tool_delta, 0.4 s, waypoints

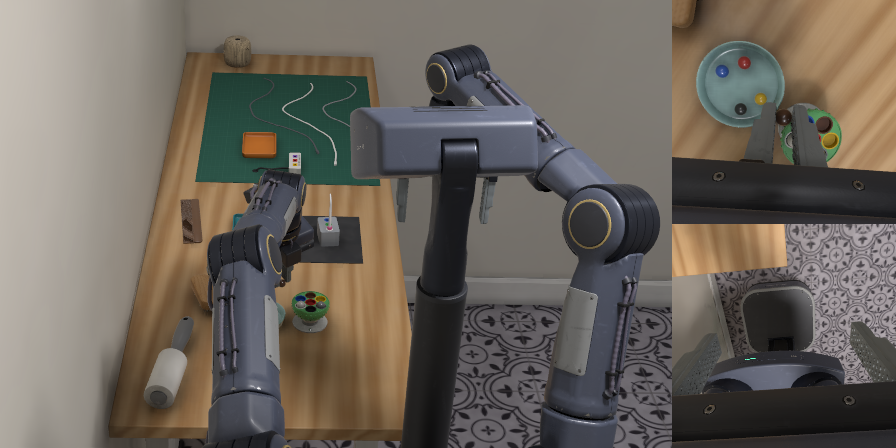R 192 847 1402, 0 100 0, 100 0 3, 110. L -53 1174 1695, 0 97 26, 83 -14 53, 13. Camera 2130, 2 53 85, 100 -4 0

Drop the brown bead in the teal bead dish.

R500500500500500500500 L511461509503498449496
